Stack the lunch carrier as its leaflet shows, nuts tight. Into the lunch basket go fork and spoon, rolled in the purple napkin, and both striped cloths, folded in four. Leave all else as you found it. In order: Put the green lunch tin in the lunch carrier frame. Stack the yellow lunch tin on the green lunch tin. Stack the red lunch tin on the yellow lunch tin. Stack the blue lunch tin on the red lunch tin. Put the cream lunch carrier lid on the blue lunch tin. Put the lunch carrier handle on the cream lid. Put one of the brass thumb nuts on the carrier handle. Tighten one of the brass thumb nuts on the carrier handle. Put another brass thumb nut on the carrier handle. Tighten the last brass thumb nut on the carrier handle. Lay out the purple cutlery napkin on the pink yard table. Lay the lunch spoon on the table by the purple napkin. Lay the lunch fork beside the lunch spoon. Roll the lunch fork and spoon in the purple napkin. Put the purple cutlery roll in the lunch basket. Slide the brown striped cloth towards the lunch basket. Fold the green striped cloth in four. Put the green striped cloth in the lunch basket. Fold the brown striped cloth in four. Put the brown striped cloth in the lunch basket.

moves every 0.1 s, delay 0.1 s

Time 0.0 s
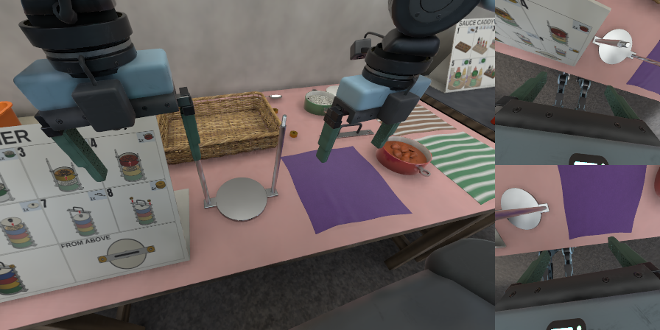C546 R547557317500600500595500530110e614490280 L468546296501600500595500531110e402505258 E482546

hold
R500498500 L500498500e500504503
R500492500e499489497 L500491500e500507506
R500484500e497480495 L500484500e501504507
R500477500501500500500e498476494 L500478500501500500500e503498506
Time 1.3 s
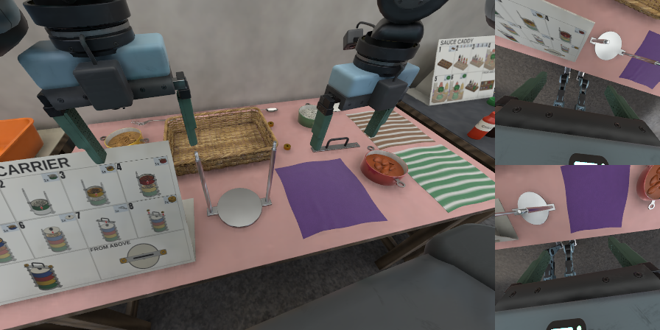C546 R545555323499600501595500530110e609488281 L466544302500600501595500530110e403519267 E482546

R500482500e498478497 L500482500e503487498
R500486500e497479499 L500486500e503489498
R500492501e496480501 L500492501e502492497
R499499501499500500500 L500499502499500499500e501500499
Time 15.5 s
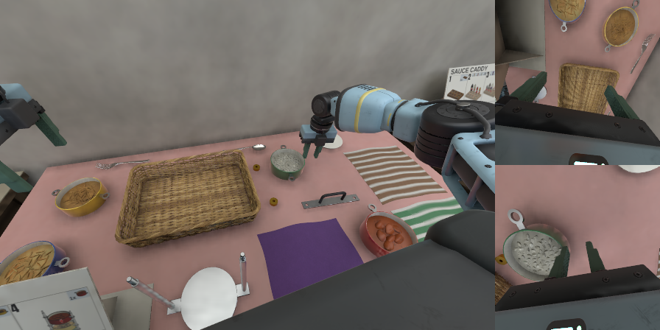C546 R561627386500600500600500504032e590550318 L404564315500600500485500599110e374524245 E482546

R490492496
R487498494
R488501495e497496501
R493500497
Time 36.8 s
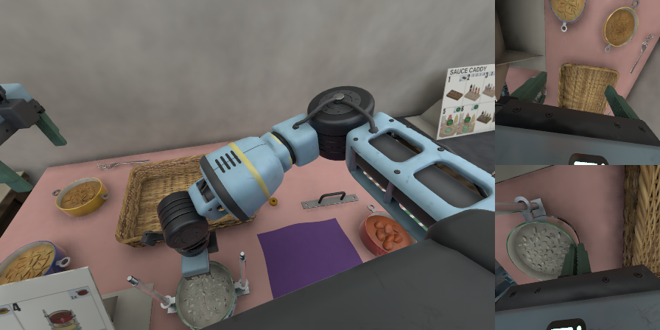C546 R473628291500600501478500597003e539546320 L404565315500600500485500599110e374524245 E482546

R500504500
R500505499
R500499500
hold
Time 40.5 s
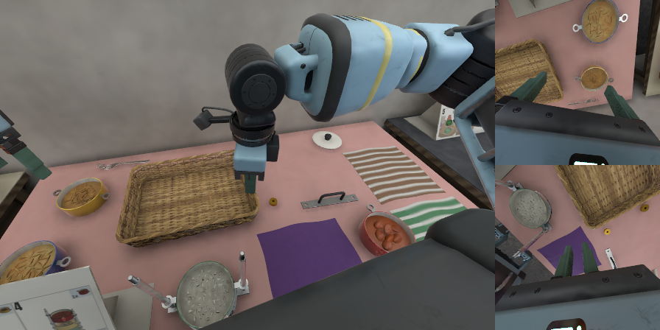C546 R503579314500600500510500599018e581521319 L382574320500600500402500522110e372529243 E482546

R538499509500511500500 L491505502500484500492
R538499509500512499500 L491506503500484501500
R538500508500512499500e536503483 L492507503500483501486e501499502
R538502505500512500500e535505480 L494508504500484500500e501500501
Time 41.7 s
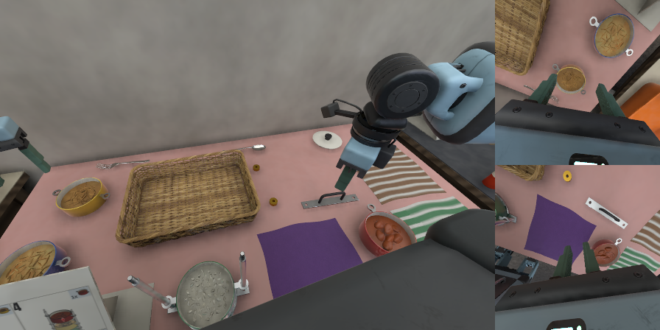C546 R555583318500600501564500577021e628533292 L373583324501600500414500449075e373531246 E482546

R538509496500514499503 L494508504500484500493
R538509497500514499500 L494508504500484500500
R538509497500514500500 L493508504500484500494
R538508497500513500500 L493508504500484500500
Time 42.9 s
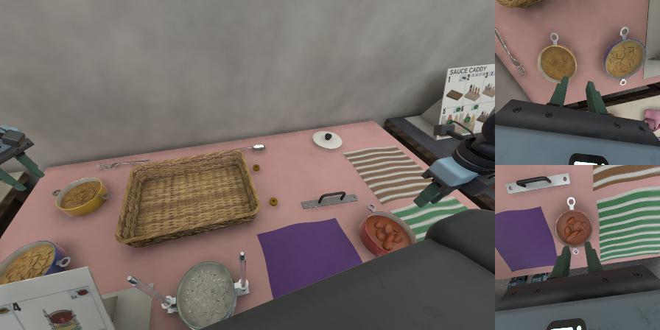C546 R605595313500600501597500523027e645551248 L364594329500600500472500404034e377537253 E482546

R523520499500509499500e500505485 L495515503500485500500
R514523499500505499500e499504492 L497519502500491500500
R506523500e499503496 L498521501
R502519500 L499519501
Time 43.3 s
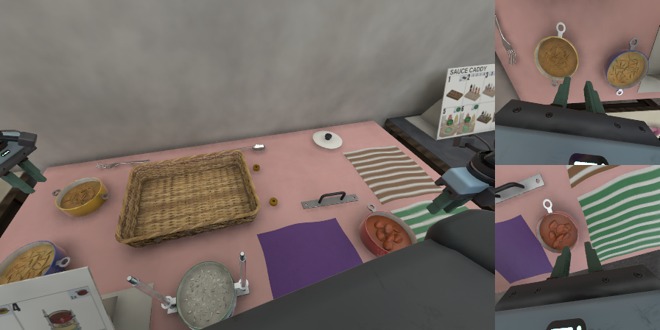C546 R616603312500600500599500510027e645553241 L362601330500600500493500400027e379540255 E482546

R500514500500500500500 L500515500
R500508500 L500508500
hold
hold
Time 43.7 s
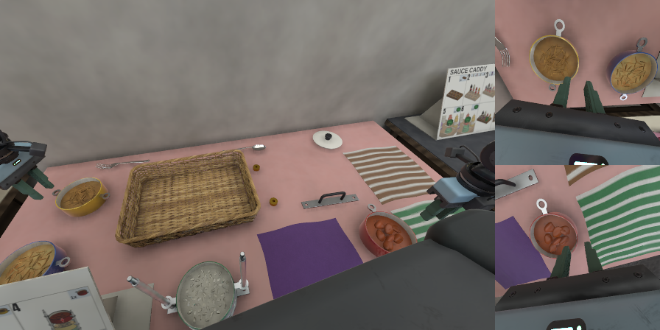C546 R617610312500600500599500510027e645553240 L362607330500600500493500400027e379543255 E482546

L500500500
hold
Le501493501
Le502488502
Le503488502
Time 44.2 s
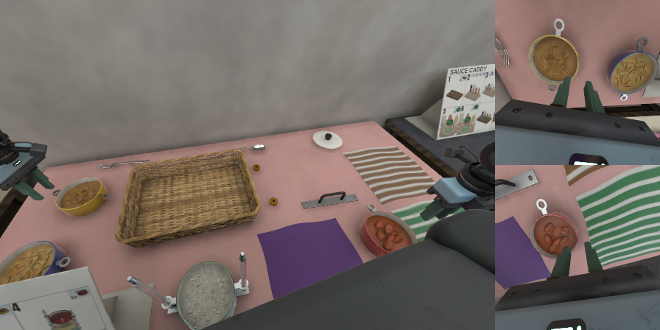C546 R617610312500600500599500510027e645553240 L362607330500600500493500400027e379542255 E482546

L501500500e503489503
Le503489503
L500501500e504490503
Le505489504
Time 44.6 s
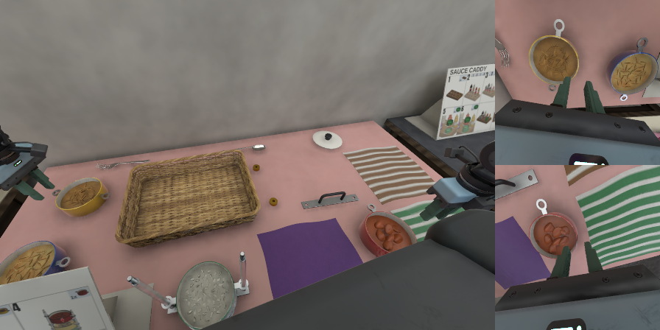C546 R617610312500600500599500510027e645553240 L362607330500600500493500400027e381537257 E482546

Le505490504
Le505491504
hold
hold
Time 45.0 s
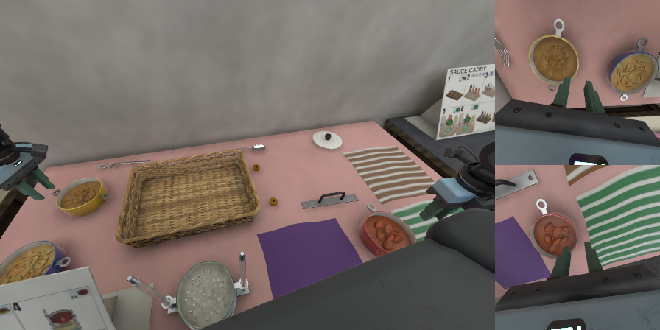C546 R616610312500600500599500510027e645553240 L362607331500600500492500400027e383533258 E482546

hold
L500504499
L500509499
L500515499
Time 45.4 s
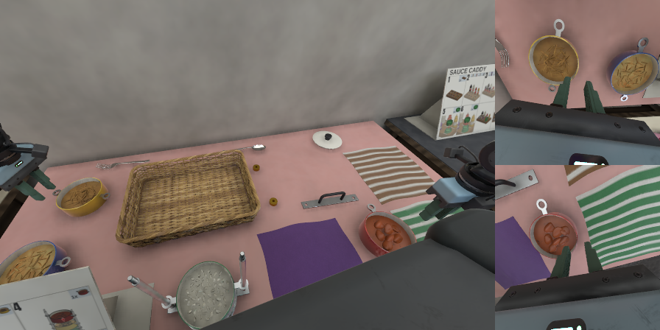C546 R616610312500600500599500510027e645553241 L362609330500600500492500400027e383533259 E482546

L500518499500500500497e498514500
L500520499e497518499
L499520499e498517500
L500520500500501500500e500515501
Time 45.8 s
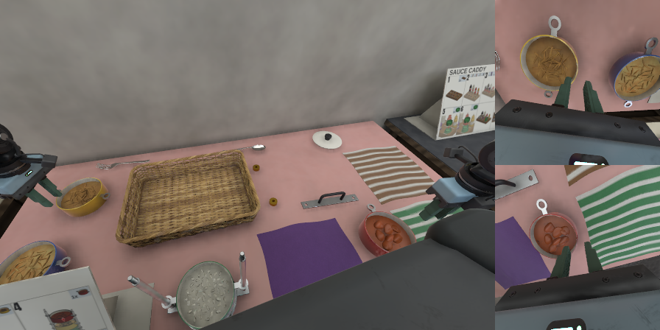C546 R616610312500600500599500510027e645553241 L362617330500600500493500400024e382539259 E482546

L501519500e502512502
L501515499
L500508500
L500505499
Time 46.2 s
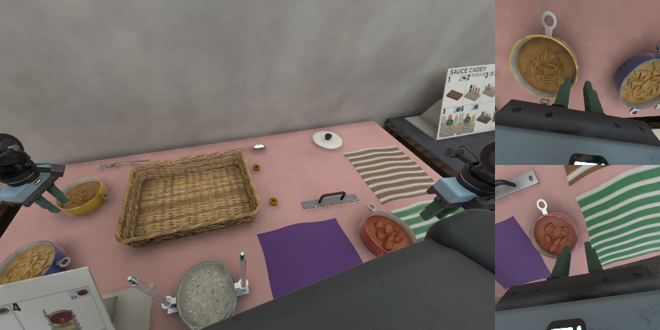C546 R616610312500600500599500510027e645553240 L362624330500600500492500400024e383544259 E482546

hold
L500500500
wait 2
L500501500
L500503500
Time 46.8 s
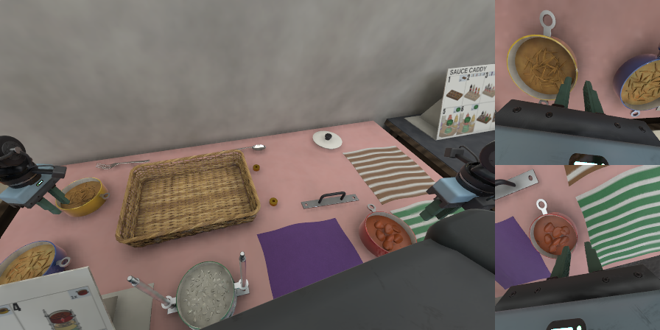C546 R616610312500600500599500510027e645553240 L362625329500600500492500400024e383544259 E482546

L500504500
L500505501
L500506501
L500506500
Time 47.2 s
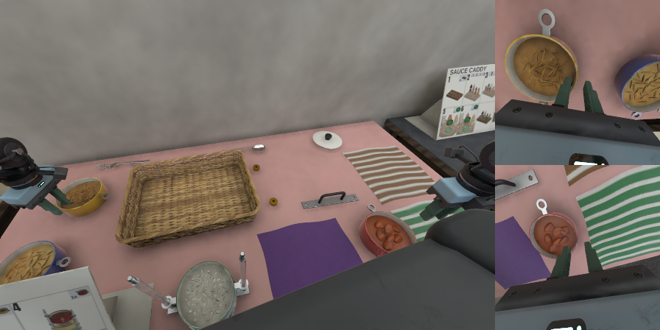C546 R616610312500600500599500510027e645553240 L362626330500600500492500400024e383546260 E482546

L500506500
L500505500
L500505500
L500505501
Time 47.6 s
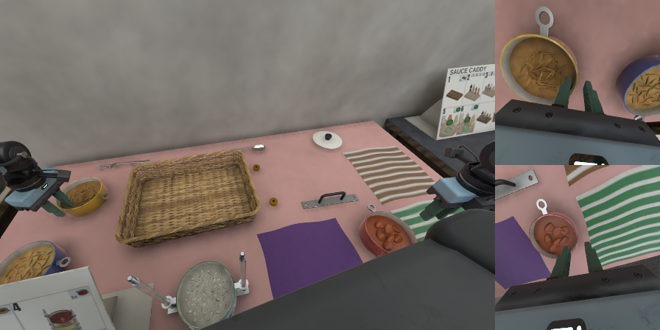C546 R616610312500600500599500510027e645553240 L362629330500600500492500400024e384548260 E482546

L500504501
L500502500
L500501500
hold
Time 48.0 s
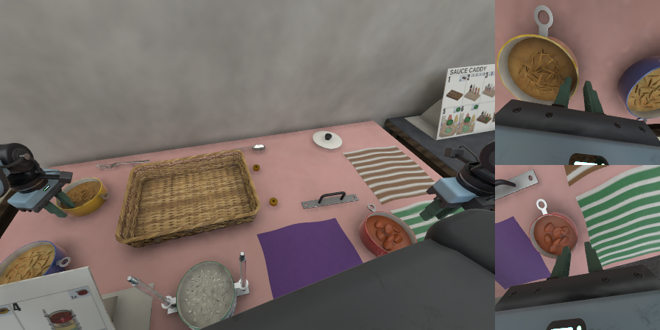C546 R616610312500600500599500510027e645553240 L362630330500600500492500400024e385549261 E482546

hold
L500501500500500500476
hold
hold
hold
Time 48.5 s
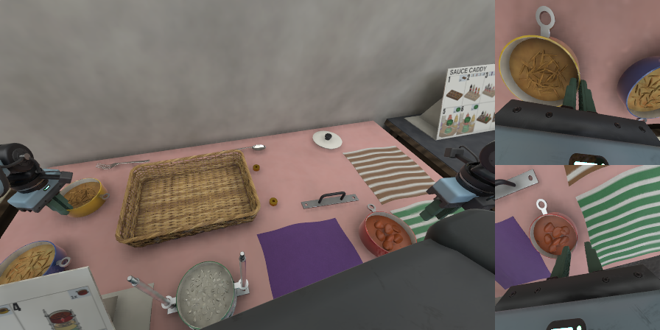C546 R616610312500600500599500510027e645553240 L362630330500600500492500400003e385549261 E482546

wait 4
L500498500
L500495500
L500489500
L500484500
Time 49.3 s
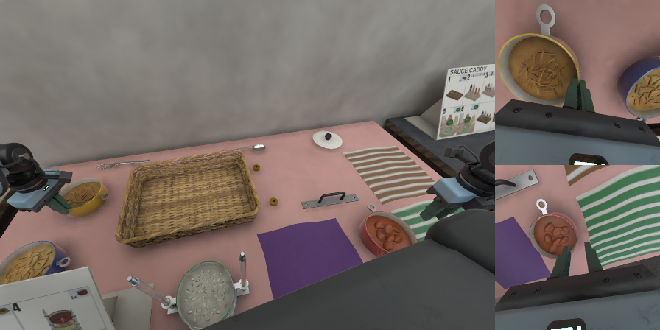C546 R617610312500600500599500510027e646553240 L362630330500600499492499400003e385548260 E482546

L500483501
L500482501
L500483501
L500484500
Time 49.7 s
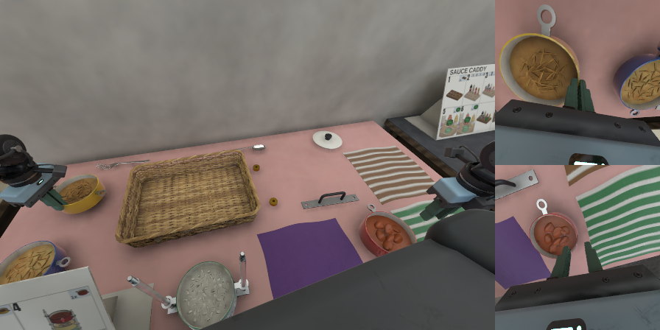C546 R616610312500600500599500510027e645553240 L362623330500600499492499400003e383544260 E482546

L501489500
L500491501
hold
hold
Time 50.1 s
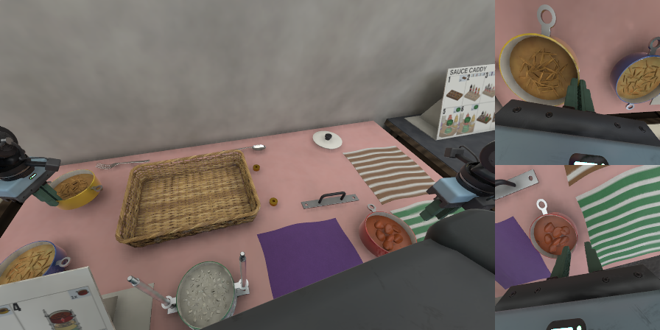C546 R616610312500600500599500510027e645553240 L362618330500600499492499400003e382541259 E482546

L500499500501500500500
hold
hold
L502492500501502500500
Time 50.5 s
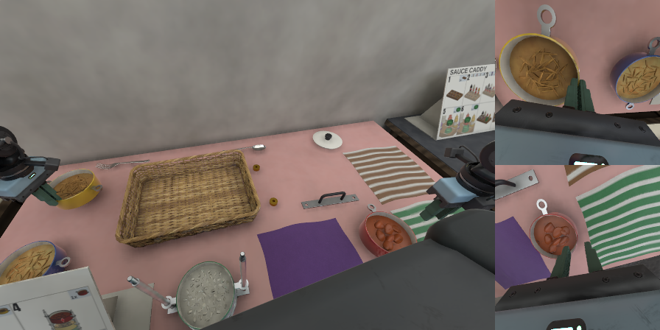C546 R617610312500600500599500510027e645553240 L362618330500600499492499400003e382541258 E482546

L505484499502504500500
L508476498502506500500
L510472496502507500500e490484488
L512467497502508500500e491483487
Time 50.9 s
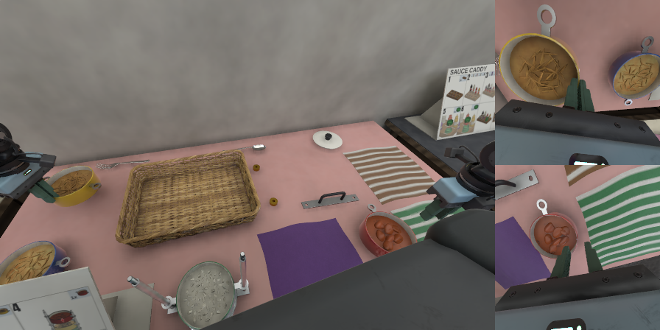C546 R616610312500600500599500510027e645553240 L364612329500600500486500401003e380536256 E482546

L512466497502509500500e493481489
L513472497501511500500e495485493
L514477498501512500500
L516483499501513500500
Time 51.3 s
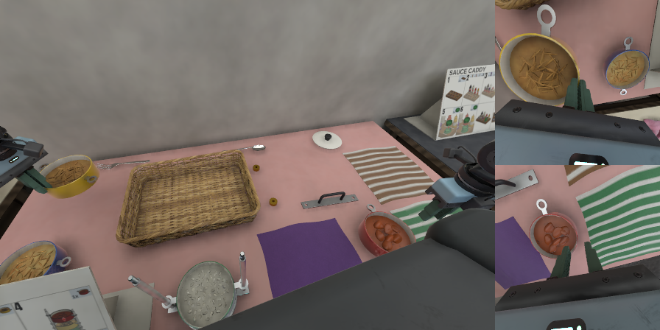C546 R616610312500600500599500510027e645553241 L369599328500600502472502404003e377529251 E482546

L516486500501514500500
L517490500501514500500
L517491500501514500500
L517491500501515499500
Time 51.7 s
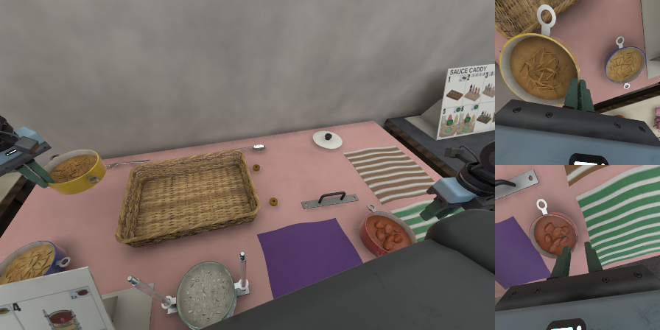C546 R616610312500600500599500510027e645553240 L377593327499600502453502412003e377525249 E482546

L517490500501514499500
L516490500500514499500
L516490500500514500500
L517491500501514500500
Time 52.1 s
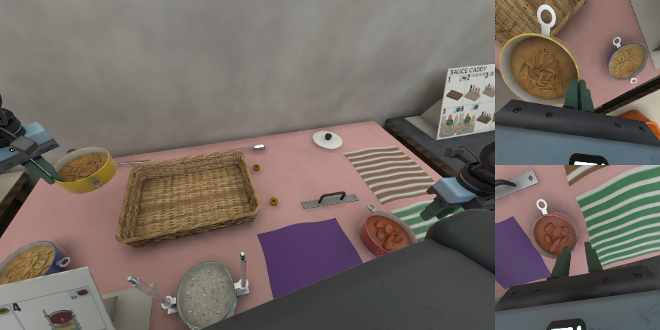C546 R616610312500600500599500510027e645553240 L384589327500600502434502425003e377523249 E482546

L517490500501514499500
L516490499500514499500
L516490500501514499500
L517491500501514499500
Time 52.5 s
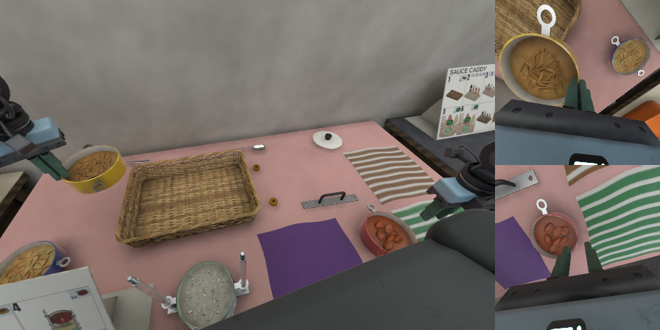C546 R616610312500600500599500510027e645553240 L391586327501600502419502441003e378522250 E482546

L517491499500514499500
L517490499500515499500
L517490500501515499500e505491504
L517490500501514500500e506491504
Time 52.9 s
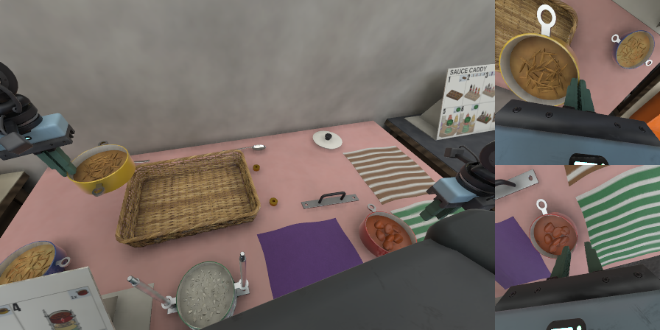C546 R616610312500600500599500510027e645553240 L398582326501600502408502460003e379520250 E482546

L517490500500514500500e504496503
L517491499500514499500e504497504
L516490500500514499500e504496503
L516489500501514499500
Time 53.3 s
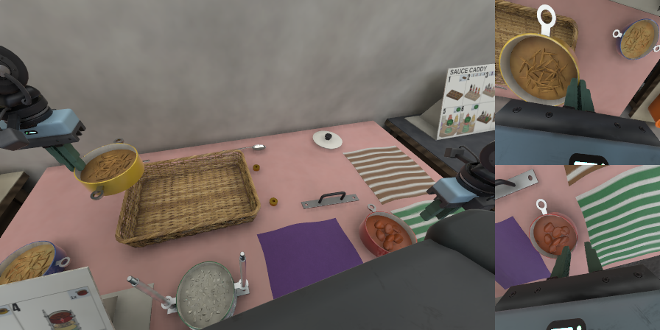C546 R617610312500600500599500510027e645553240 L406578326501600501402502481003e381517252 E482546

L517491499500514499500
L517490499500514499500
L517491500500514499500
L517492498500514499500
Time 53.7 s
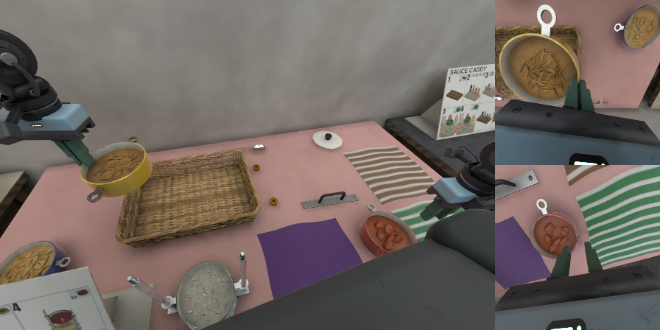C546 R616610312500600500599500510027e645553240 L413574326502600501400502503003e383516253 E482546

L518492496500514499500
L520493494500514499500
L523495492500514499500
L524497491500515499500
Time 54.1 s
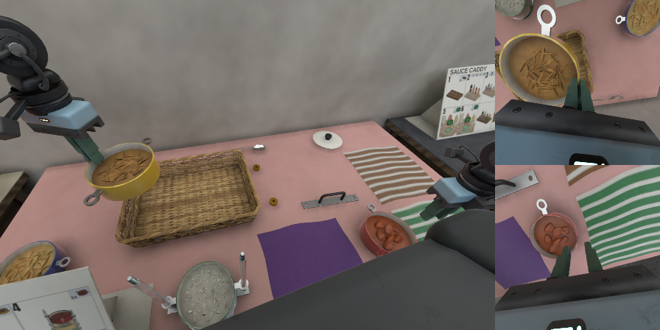C546 R616610312500600500599500510027e645553240 L421571325502600501403502525003e385515254 E482546

L523497491500514499500
L523497490500514499500
L524496490500514499500
L524496490499514499500
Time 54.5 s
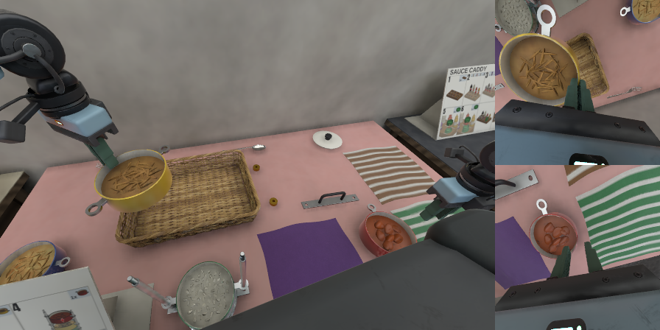C546 R616610312500600500599500510027e645553240 L431571320502600501411502546003e386514255 E482546

L524496490499514499500
L523497490500515500500e508493504
L523497490500515500500e508495505
L524496490499514499500e509496506
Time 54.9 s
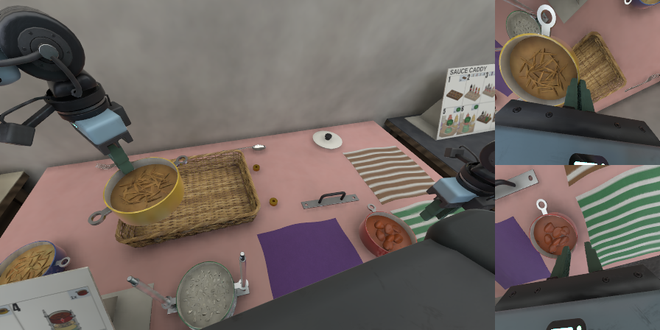C546 R616610312500600500599500510027e645553240 L442569316502600500424501565003e389512257 E482546

L523497490499514499500e509498507
L523497490500514499500
L524496490500514499500
L524497490499514499500
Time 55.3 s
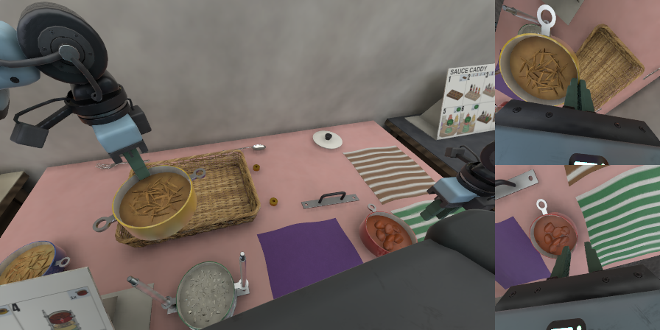C546 R616610312500600500599500510027e645553240 L452568312502600500440501580003e393511260 E482546

L523497490499514500500
L523497490499514500500
L524496489499515499500
L522497487499514499500
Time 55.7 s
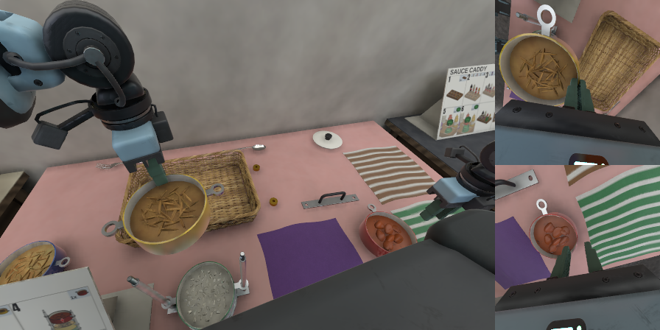C546 R617610312500600500599500510027e645553240 L462567307502600499458502591003e397510263 E482546

L519499484499512500500
L515501477499509500500
L511504472499506500500e499495497
L507508476
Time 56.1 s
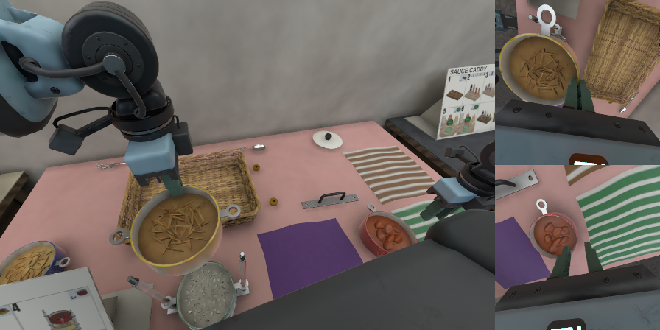C546 R616610312500600500599500510027e645553240 L471567300502600498476502597003e401509265 E482546

L504512483499501499500
L502513490499501499500
L501510495
L501506497
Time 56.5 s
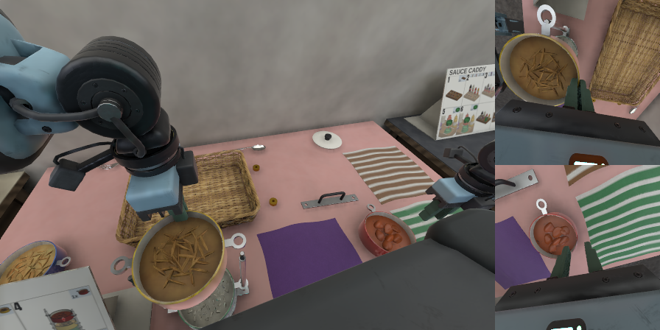C546 R616610312500600500599500510027e645553241 L473573292502600499479502598003e399510265 E482546

hold
hold
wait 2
L501500500
L501501499
